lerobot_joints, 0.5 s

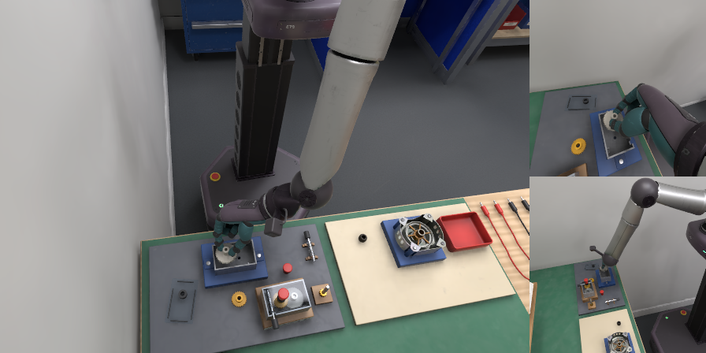R joints 3 73 -11 84 122 -42 3, 535 -247 103, 34 -29 -89, -64 -77 0, 2, tips 15 34 124, 16 59 126, 7 44 67, -10 41 60, -21 40 54. Torso joints 903. Camera 806 -297 803, -51 21 -83, 25 97 9
{"j1.pos": 3.2, "j2.pos": 72.9, "j3.pos": -10.8, "j4.pos": 84.5, "j5.pos": 121.7, "j6.pos": -41.5, "j7.pos": 3.3, "grip.pos": 2, "thumb_x.pos": 15.1, "thumb_y.pos": 34.2, "thumb_z.pos": 124.5, "index_x.pos": 16.2, "index_y.pos": 58.8, "index_z.pos": 126.0, "middle_x.pos": 6.7, "middle_y.pos": 43.9, "middle_z.pos": 67.4, "ring_x.pos": -9.6, "ring_y.pos": 41.2, "ring_z.pos": 60.4, "little_x.pos": -21.0, "little_y.pos": 40.4, "little_z.pos": 54.4, "t1.pos": 902.5}

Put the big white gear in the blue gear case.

{"j1.pos": 3.5, "j2.pos": 74.1, "j3.pos": -10.7, "j4.pos": 83.6, "j5.pos": 121.6, "j6.pos": -41.1, "j7.pos": 4.0, "grip.pos": 0, "thumb_x.pos": 16.0, "thumb_y.pos": 39.4, "thumb_z.pos": 122.9, "index_x.pos": 16.8, "index_y.pos": 53.3, "index_z.pos": 124.2, "middle_x.pos": 6.7, "middle_y.pos": 43.9, "middle_z.pos": 67.1, "ring_x.pos": -9.6, "ring_y.pos": 41.2, "ring_z.pos": 60.6, "little_x.pos": -21.1, "little_y.pos": 40.3, "little_z.pos": 54.1, "t1.pos": 902.5}
